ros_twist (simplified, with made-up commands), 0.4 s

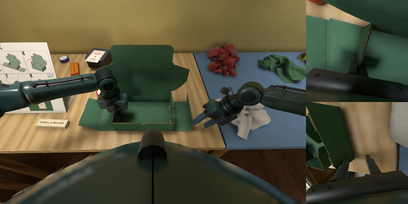R 372 -198 42, 1 45 -89, -1 -89 -45, 49. L 435 156 15, 1 0 -100, -2 -100 0, 3. Base. Head 0 52. Camera 102 -1 528, 62 0 -79, 0 -100 0

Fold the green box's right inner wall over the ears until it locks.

right_twist: {linear: {x: 0.067, y: 0.086, z: 0.061}, angular: {x: 0.32, y: 0.01, z: 0.00}}
right_gripper: {position: 0.050}
left_twist: {linear: {x: 0.000, y: 0.000, z: 0.000}, angular: {x: 0.00, y: 0.00, z: 0.00}}
left_gripper: {position: 0.000}
cmd_vel: {linear: {x: 0.000, y: 0.000}, angular: {z: 0.000}}
head: {pan: 0.00, tilt: 0.00}
